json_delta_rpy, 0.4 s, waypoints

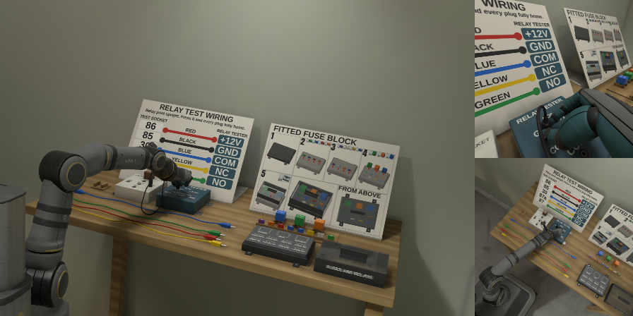R 616 -95 64, 60 37 -71, 52 -85 0, 0, tips 12 30 104, 13 48 105, 6 37 55. Base. Camera -913 -712 640, 93 26 -27, 30 -95 11

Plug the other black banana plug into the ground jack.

{"arm": {"position": {"x": 0.1, "y": 0.3, "z": -13.3}, "rotation": {"roll": 0.0, "pitch": 0.2, "yaw": 0.0}, "thumb": {"thumb_x": 3.1, "thumb_y": 25.4, "thumb_z": -11.5}, "index": {"index_x": 4.8, "index_y": -25.2, "index_z": -12.6}, "middle": {"middle_x": 0.0, "middle_y": 1.1, "middle_z": -3.1}}}
